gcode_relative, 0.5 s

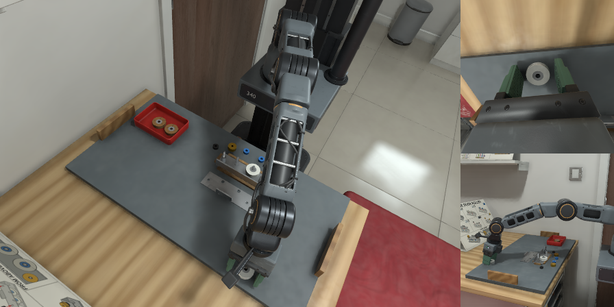R 706 231 37, 27 2 -96, 8 -100 1, 57. Camera 948 244 726, -57 -25 -78, -52 84 12

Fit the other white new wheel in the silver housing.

G91 G1 X0.2 Y-0.1 Z2.0 A0.0 B0.0 C-0.2 S30.5
